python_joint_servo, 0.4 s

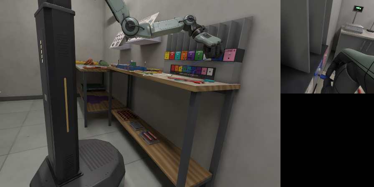R joints 43 28 78 -25 -68 74, 565 -537 980, 42 -13 -90, -29 -96 1, 0, tips 22 42 129, 25 66 131, 8 53 77, -13 51 68. Torso joints 751. Base. Camera -310 -827 934, 69 69 -23, 72 -69 7
arm.servo_j([0.753, 0.480, 1.359, -0.435, -1.192, 1.295])
arm.gripper.move(0.000)
arm.move_thumb(0.022, 0.042, 0.129)
arm.move_index(0.025, 0.066, 0.131)
arm.move_middle(0.008, 0.053, 0.077)
arm.move_ring(-0.013, 0.051, 0.068)
torso.move(0.751)
base.move(0.000, 0.000, 0.000)

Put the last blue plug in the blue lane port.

arm.servo_j([0.741, 0.507, 1.316, -0.446, -1.183, 1.314])
arm.move_thumb(0.026, 0.067, 0.114)
arm.move_index(0.030, 0.043, 0.115)
arm.move_middle(0.008, 0.055, 0.076)
